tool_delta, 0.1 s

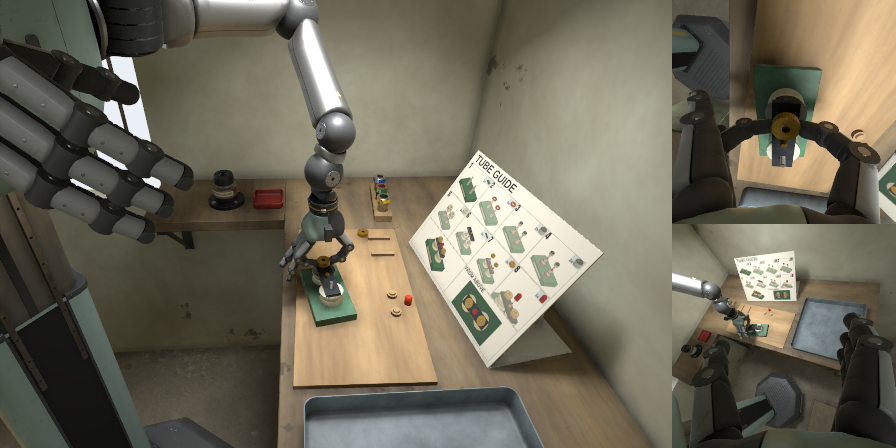R -144 124 289, 66 61 45, 44 17 -88, 126, tips 0 -75 145, 23 74 147, 0 74 147, -23 74 147. L -14 616 747, 0 100 -1, 97 0 24, 24, tips 0 23 128, 23 -87 141, 0 -18 130, -23 -79 145. Base. Camera 695, 1 56 83, 100 -3 0

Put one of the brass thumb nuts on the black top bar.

R500500500 L501500501499500557485t500495498i500498499m500507497 B500500500
